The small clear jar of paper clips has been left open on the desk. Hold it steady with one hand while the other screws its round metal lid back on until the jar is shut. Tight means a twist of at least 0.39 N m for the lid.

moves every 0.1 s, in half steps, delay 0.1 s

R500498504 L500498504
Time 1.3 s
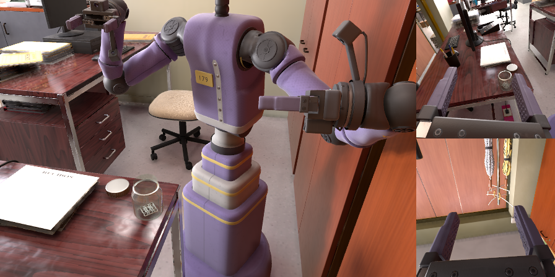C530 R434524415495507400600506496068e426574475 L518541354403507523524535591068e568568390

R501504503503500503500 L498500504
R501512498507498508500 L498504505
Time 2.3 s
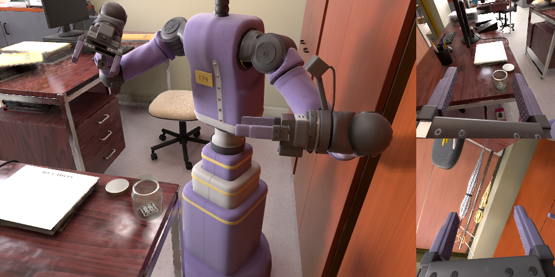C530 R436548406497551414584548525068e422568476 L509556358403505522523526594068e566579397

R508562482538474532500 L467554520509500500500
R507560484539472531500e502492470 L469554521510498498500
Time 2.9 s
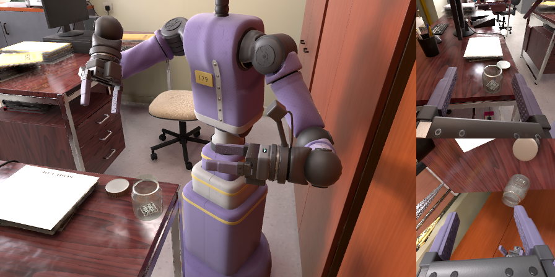C530 R439569399498582443548551572068e423564467 L498574364402503522522515596068e561589405

R509560484537462519500e504478467 L469554519509498500500
R507558485536460516500 L469554521510500498500
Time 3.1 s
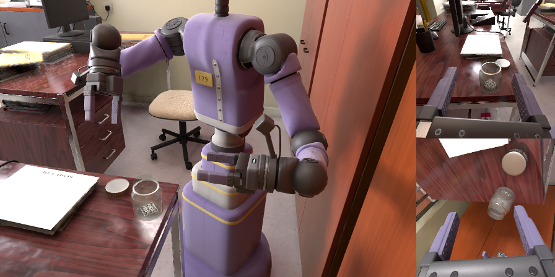C530 R440576397498590456533542585068e424562463 L494580366402502521521512597068e560591408

R507556484535460514500 L467552520510500498500
R507556485537458510500 L469552519509500500500
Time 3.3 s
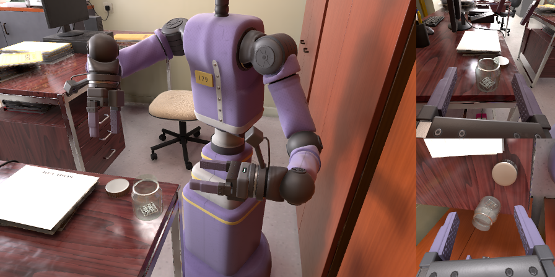C530 R440583395499595469516531594068e426561458 L490587368402502521521508597068e557593410

R507558490536460508500 L472548518509500500500
R507558494532462506500 L476540515507498499500
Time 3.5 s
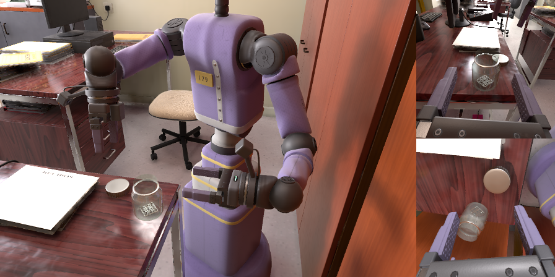C530 R441589393500599483500517599068e429560453 L487592369402501521521504598068e555595412

R504556500525468503500 L481532513505498498500
R501554503519476502500 L484526510504500500500
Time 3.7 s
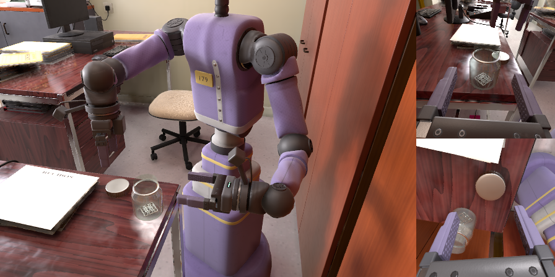C530 R442596393500600494487506599068e431560450 L485596370402501520520502598068e554596413

R500544504513484501500 L488518508
R500530504504492500500 L492510507503500499500
